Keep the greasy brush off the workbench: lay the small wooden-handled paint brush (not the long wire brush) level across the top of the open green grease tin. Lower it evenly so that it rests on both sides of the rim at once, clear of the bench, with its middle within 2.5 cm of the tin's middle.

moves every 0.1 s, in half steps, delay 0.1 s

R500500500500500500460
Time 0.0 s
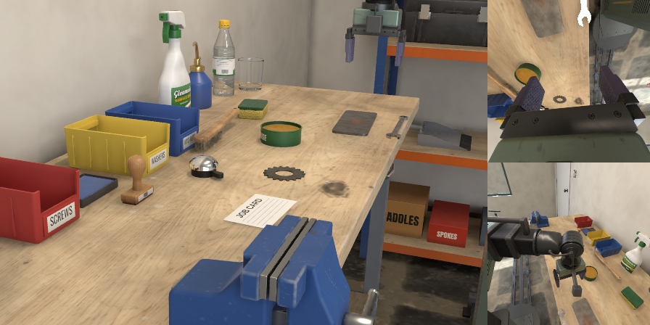C518 R574554591500600500594500466094e592505574

R494500483500498500460
R486500458500496500460
R480500430500494500500
R473500409500492500500
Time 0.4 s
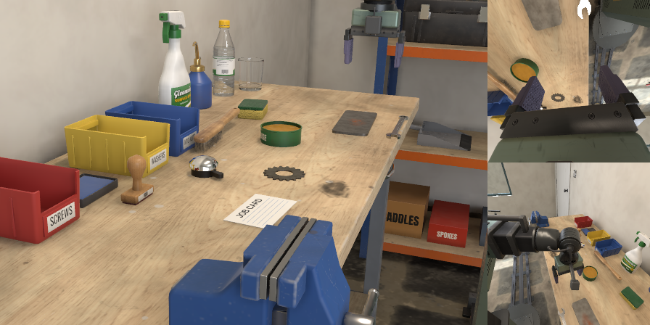C518 R571554582500600500595500469081e590505566

R468500398500490500465
R468500396498490502500
R468500396498490502500
R468500396498490500500
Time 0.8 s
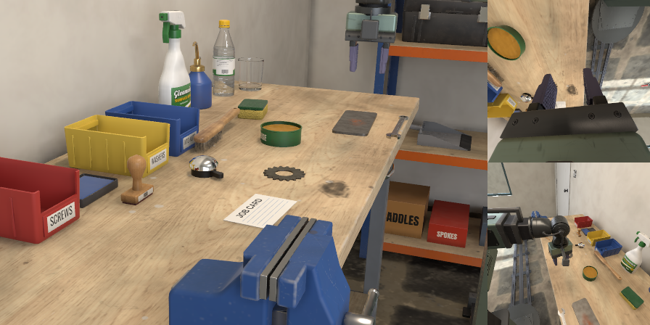C518 R564554560500600501597500476046e586505548

R466500396498490500500
R466500396498492502500
R468500396498492502500
R468500396498490500500
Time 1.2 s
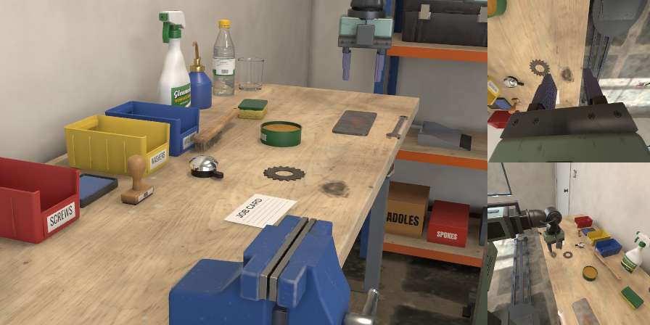C518 R558554539500600501598500482046e582505534

R466500396498490500500
R466500396498490500500
R466500396498490502500
R466500396498490502500
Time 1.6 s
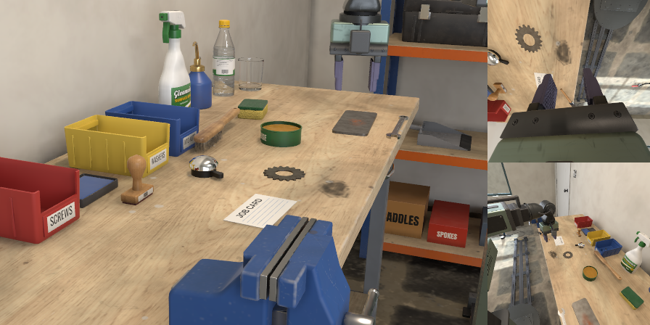C518 R549554514500600501600500490046e574505513

R468500396498490500500
R468500396498490500500
R466500396498490500500
R466500396498490500500
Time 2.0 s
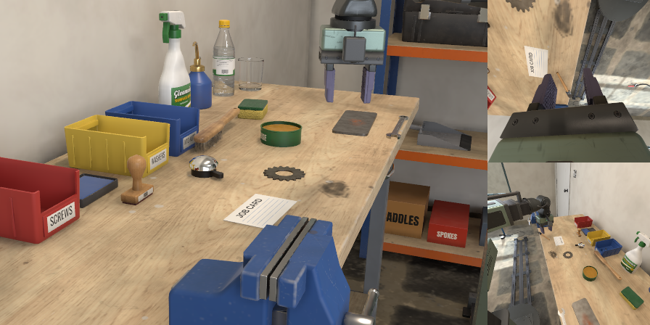C518 R543554494500600501600500497046e569505499

R466500396498490502500
R466500396498490502500
R466500396498490500500
R466500396500492500500
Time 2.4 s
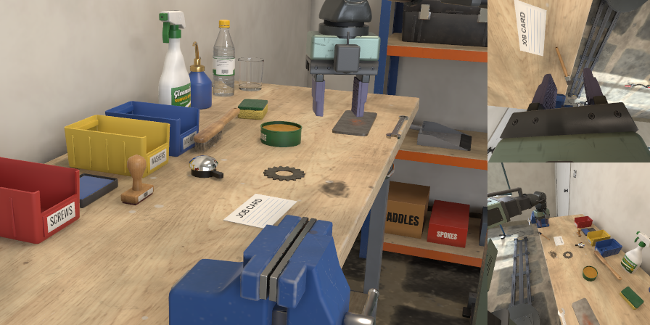C518 R536554471500600500600500505046e561505481

R471500409500492500500
R478500430498494500500
R486500460498496500500
R494500485
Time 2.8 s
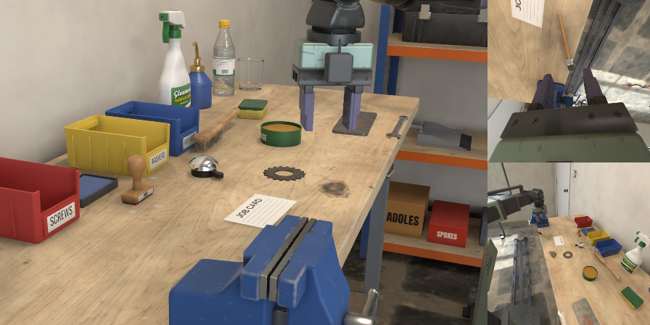C518 R531554452500600501599500510046e553505462

hold
hold
hold
R498508500e500508500
R500522500e500522500
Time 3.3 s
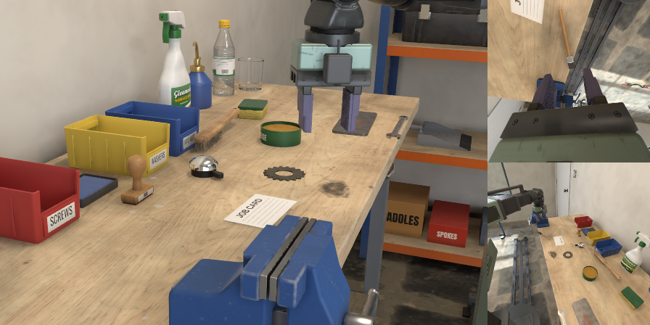C518 R530554452500600500599500510046e553506462

R500536500e500536500
R500546500e500542500
R500554500e500544500
R500558500e500542500
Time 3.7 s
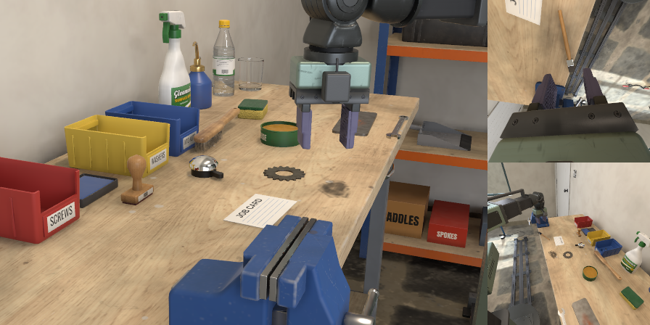C518 R530562452500600500599500510046e553515462

R500558500e500542500
R500556500e500542500
R500556500e500542500
R500556500e500542500
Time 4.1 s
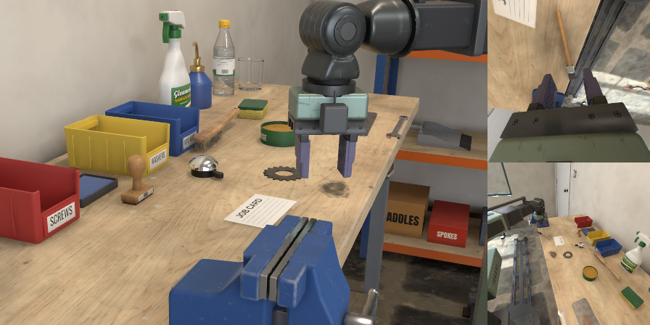C518 R530572452500600500599500510046e553525462

R500556500e500542500
R500554500e500542500
R500554500e500542500
R500548500e500542500
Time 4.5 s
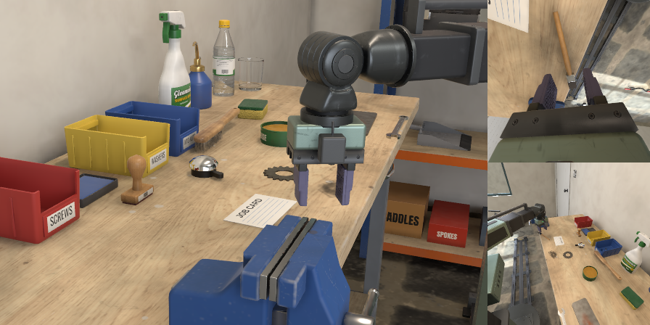C518 R530582452500600500599500510046e553535462

R500536500e500536500
hold
R500502500
hold
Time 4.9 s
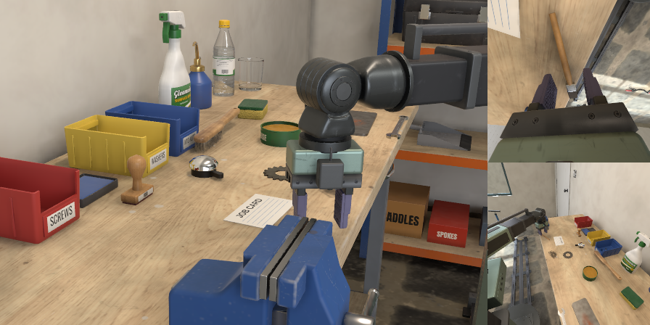C518 R530588452500600500599500510046e553539462

hold
hold
R496500497
R493500495500498500500
R495502495
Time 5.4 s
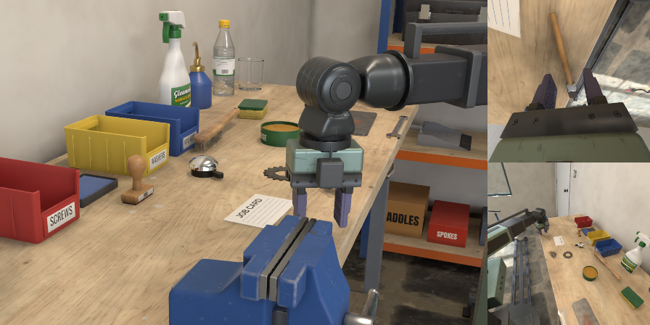C518 R530588452500600500599500510046e552539462

hold
R500500500
hold
R500500500
R500510500e500510500
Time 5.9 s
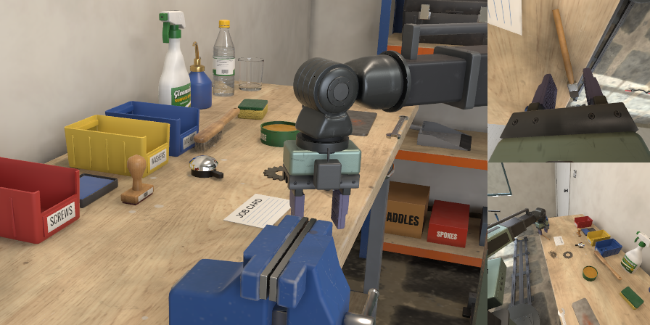C518 R529588451500600500599500511046e552539462

R500526500e500526500
R500538500e500538500
R500540500e500540500
R500534500e500534500
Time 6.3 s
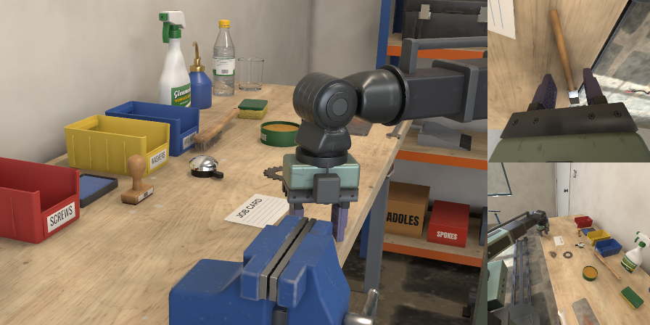C518 R529594451500600500599500511046e552544462

R500518500e500518500
hold
hold
R500498500500500500460
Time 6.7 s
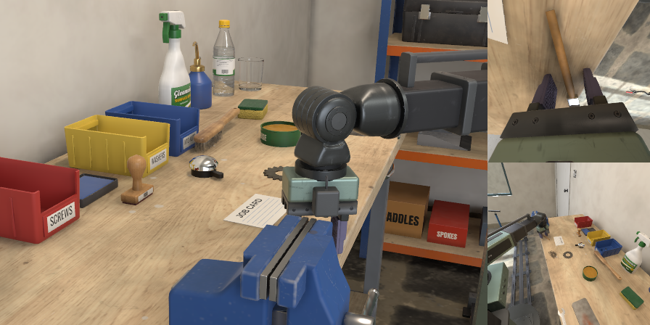C518 R529598451500600500599500511046e552549462

R500500500500500500460
R500500500500500500460
R500500500500500500460
R500500500500500500470
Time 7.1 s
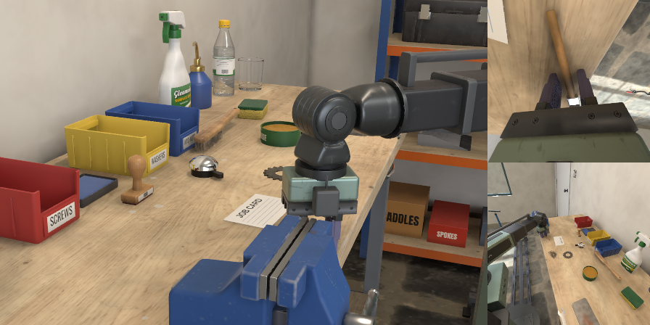C518 R529597451500600500599500511015e552549462

hold
hold
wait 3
R500496500
R500486500e500486500
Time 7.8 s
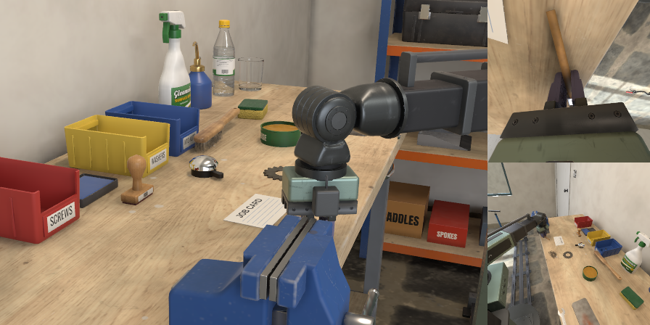C518 R529597451500600500599500511011e552548462

R500470500e500470500
R500456500e500460500
R500448500e500456500
R500446500e500456500
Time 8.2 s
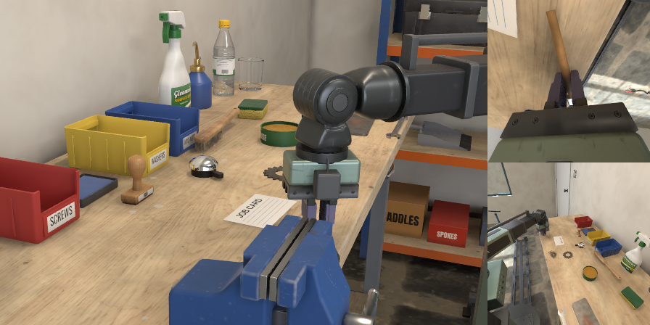C518 R529589451500600500599500511011e552540462

R500452500e500458500
R500464500e500464500
hold
hold
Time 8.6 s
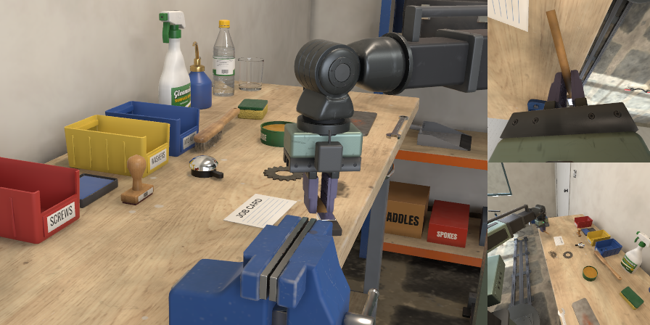C518 R529582451500600500599500511011e552533462

R499502504
R500500528
R498500556
R496498584
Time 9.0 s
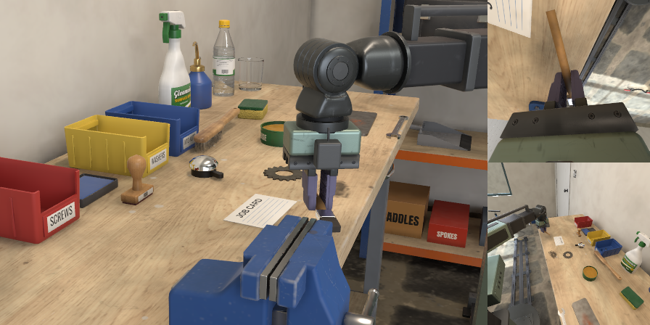C518 R529582456500600500599500511011e552533464

R495500602
R496500611500500500500
R496500613
R496500611
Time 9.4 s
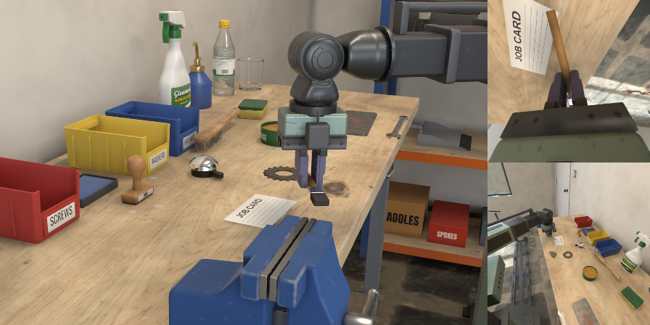C518 R528582481500600499599500511011e553533487

R496500611
R494500610
R494500610500500500500
R496500611
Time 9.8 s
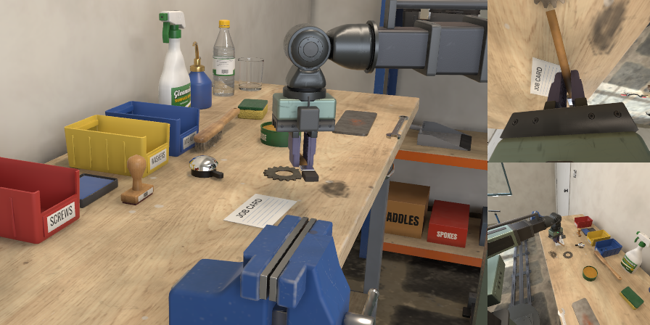C518 R527582503500600499599500511011e552533502

R496500613
R494500612
R494500612
R494500610
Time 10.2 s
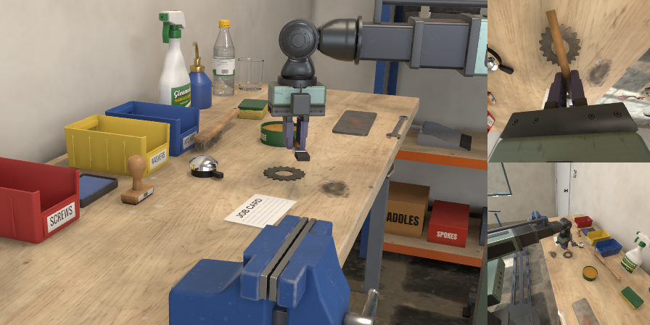C518 R526582530500600498599500511011e551533527

R494500612
R496500613
R496500613500502500500
R494500610
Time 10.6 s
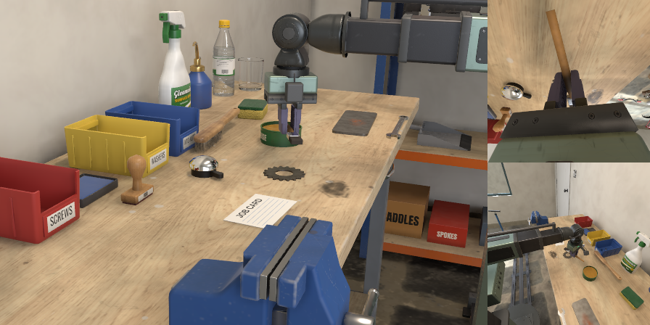C518 R526582552500600498599500511011e550533543

R494500610
R494500612
R495500608
R495500588
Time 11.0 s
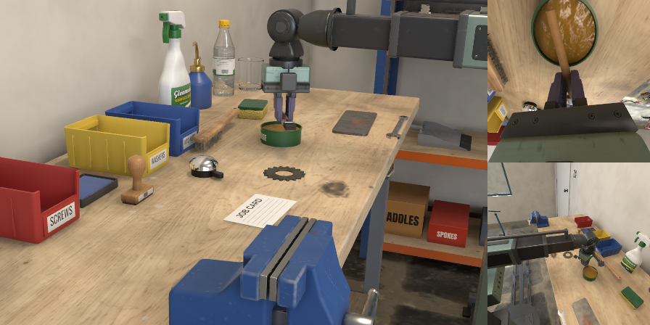C518 R525582577500600498599500510011e547533564

R497498562
R499500534
hold
hold
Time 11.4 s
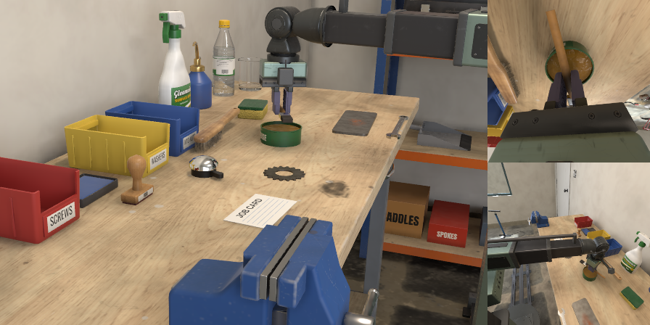C518 R524582588500600498599500511011e546533576

hold
hold
R500510500e500510502
R500524500e500524502
R500536500e500536502
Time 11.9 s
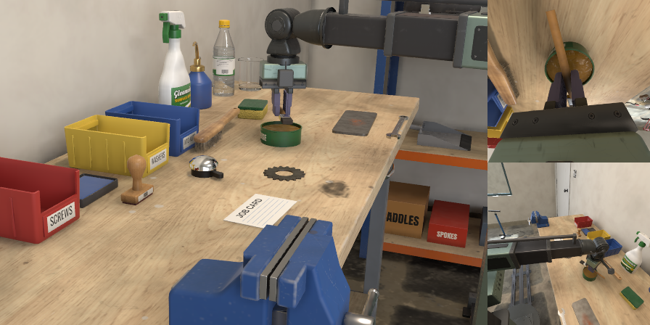C518 R524585588500600498599500511011e546536576

R500534500e500534502
R500520500e500520502
hold
hold
